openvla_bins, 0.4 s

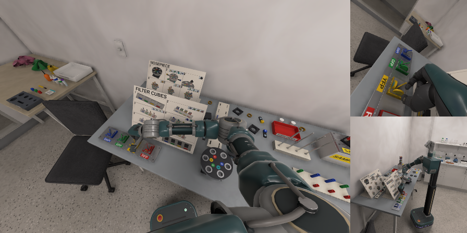R -213 131 680, -9 59 80, -86 -45 24, 4, tips 15 34 124, 16 61 126, 6 45 66, -10 41 59, -22 41 54. Base. Head -14 51. Camera 679, 0 -63 -78

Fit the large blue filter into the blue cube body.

144 90 75 126 128 125 15 128 128 128 128 128 128 128 128 132 128 128 130 128 127 130 128 128 128 128 128
